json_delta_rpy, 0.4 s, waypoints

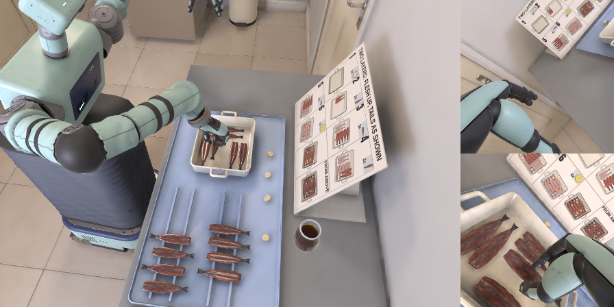R 558 -77 56, -13 -1 -99, 99 7 -13, 12, tips 13 22 104, 13 56 105, 5 37 58. L 434 323 225, 0 0 -100, -100 0 0, 81, tips 13 10 103, 18 -89 104, 3 -90 105. Base. Camera 725 -654 827, -12 58 -81, 98 20 0

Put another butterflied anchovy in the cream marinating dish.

{"right": {"position": {"x": -4.1, "y": -0.6, "z": -28.5}, "grip": 0.00, "thumb": {"thumb_x": 0.1, "thumb_y": 3.6, "thumb_z": -0.7}, "index": {"index_x": 0.1, "index_y": -3.2, "index_z": -0.8}, "middle": {"middle_x": 0.0, "middle_y": 0.0, "middle_z": -0.1}}, "left": {"position": {"x": 0.2, "y": 0.0, "z": -0.1}}, "base": {"forward": 0.0, "left": 0.2, "turn_left": 0.0}}
